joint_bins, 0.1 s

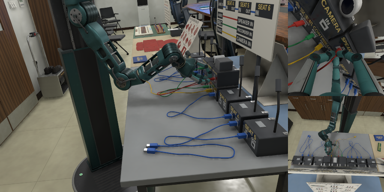R joints -40 22 104 47 -104 42, 402 431 110, 37 74 -56, 91 -16 39, 6, tips 0 -11 153, 10 6 152, -10 6 152. Torso joints 588. Base. Camera 1131 -271 508, -81 40 -43, 49 87 -10

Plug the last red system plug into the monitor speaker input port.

124 128 131 118 126 126 0 128 128 128 128 128 128 128 128 128 128 128 128 128
